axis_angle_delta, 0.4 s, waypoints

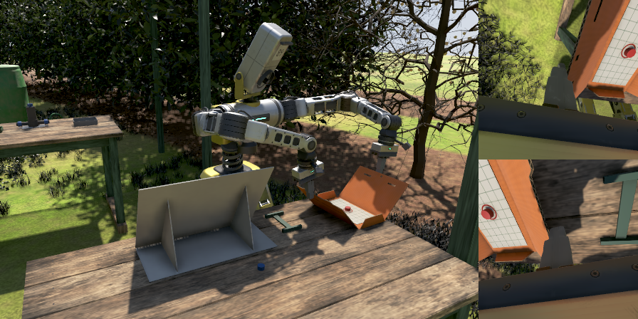R 397 11 99, 3 18 -98, -14 -97 -18, 0. L 450 373 123, -2 -15 -99, -15 -98 15, 0. Base. Camera 1207 -958 647, -75 58 -32, 62 79 1

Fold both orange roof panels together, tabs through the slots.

right position: 0.8 5.1 2.8; rotation: 0.99 -0.17 0.01 12.7
left position: -1.0 -6.4 3.5; rotation: -0.98 0.18 0.01 11.0; gripper: 0.0
base: 0.0 0.0 0.0
